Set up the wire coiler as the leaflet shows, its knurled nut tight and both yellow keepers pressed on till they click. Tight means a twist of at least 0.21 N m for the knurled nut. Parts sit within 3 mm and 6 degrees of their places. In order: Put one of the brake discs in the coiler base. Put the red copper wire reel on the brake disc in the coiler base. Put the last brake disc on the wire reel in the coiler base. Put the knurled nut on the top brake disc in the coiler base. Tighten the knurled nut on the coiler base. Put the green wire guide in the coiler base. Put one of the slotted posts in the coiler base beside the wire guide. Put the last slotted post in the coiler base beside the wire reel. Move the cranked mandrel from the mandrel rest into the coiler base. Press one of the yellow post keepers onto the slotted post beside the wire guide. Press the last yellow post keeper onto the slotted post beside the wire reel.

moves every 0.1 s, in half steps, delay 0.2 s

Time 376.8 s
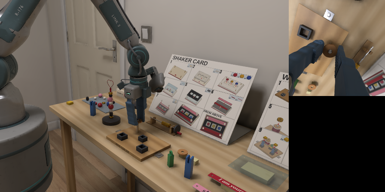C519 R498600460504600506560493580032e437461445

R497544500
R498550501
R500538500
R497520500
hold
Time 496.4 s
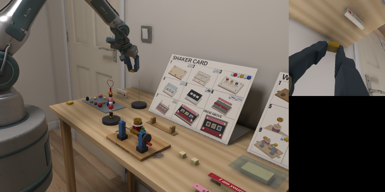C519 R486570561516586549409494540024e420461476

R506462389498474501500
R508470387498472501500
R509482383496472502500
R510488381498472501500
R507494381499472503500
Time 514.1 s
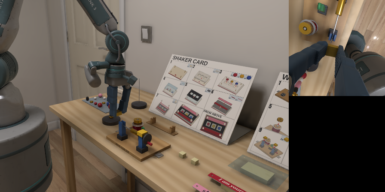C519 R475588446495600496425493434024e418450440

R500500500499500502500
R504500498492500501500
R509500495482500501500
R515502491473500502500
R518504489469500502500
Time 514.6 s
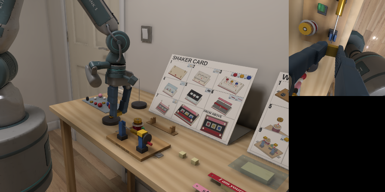C519 R476589445494599492425490434024e420451442

R515508489470500501500
R513512492478500500500
R505512496488500500500
R499510497
R498504499
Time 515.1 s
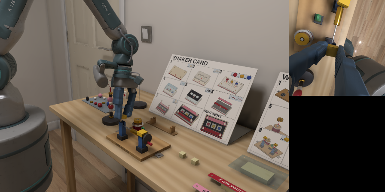C519 R480591443492595470425474438024e428456448

R498500499
R499498494
R497498489
R497498486
R497498486503500499500
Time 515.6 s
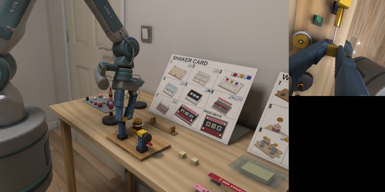C519 R480592442493595469426474439024e428456447

R496502491514500500500
R497506493527500498500
R497508493534500498500
R498506496534500499500
R499506504523502499500
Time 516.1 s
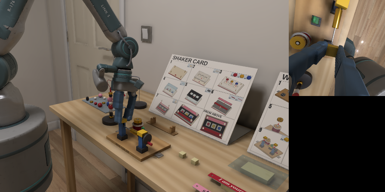C519 R480593440494599485426485435024e427454442

R499504512
R500502513
hold
hold
hold
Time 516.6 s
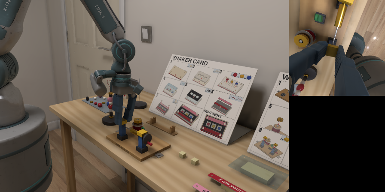C519 R480595442494600495425492434024e427454440

hold
hold
R498498503
hold
hold
hold
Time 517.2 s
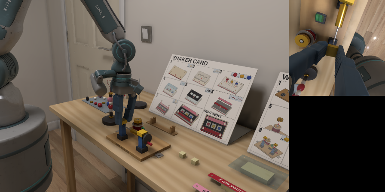C519 R480595442494600495425492434024e427454440

R497504500
R497512500
R497516500
R497520500
hold
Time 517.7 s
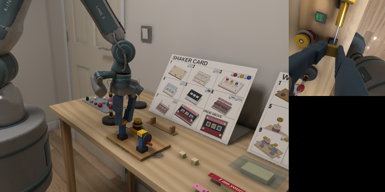C519 R480596442494600495425493434024e428455440

hold
R499510502
R499502502
R497494500
R497488500
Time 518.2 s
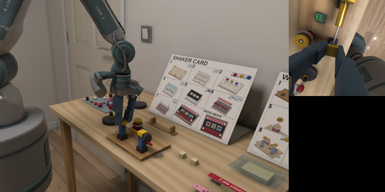C519 R480596442494600495425492434024e428455440

R496488502
hold
R499496502
R499496502
hold
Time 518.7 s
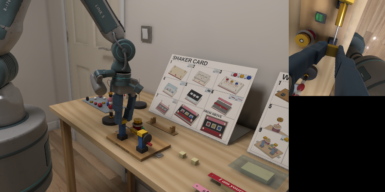C519 R480594442494600495425492434024e427454440

R499504502
R499510502501498498511
hold
R499498502
R496490499
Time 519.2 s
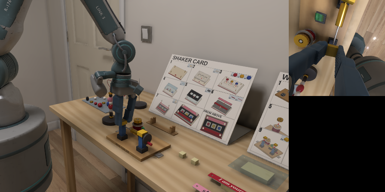C519 R480595442494600495425493434035e427454440

R494472498500500500519
R494442498
R496416499
R497400500
R497398500
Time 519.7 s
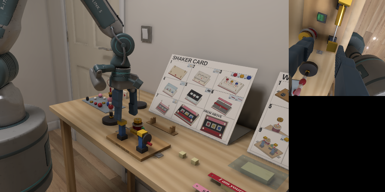C519 R479585442495600495425493434054e419450439

R499414502
R500434500
R500464500
hold
R497498500
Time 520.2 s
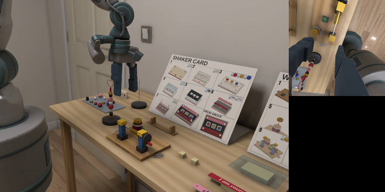C519 R479566442495600495425493434054e406446437

hold
hold
hold
hold
hold
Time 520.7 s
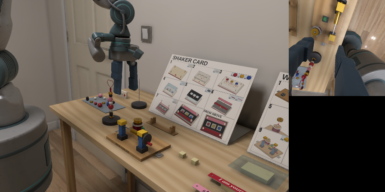C519 R479566442494600495425493434054e406446437

hold
hold
hold
hold
hold
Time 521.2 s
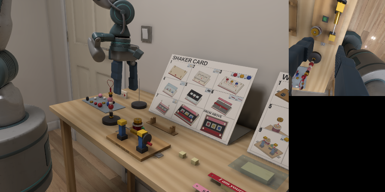C519 R479566442494600495425493434054e406446437

done
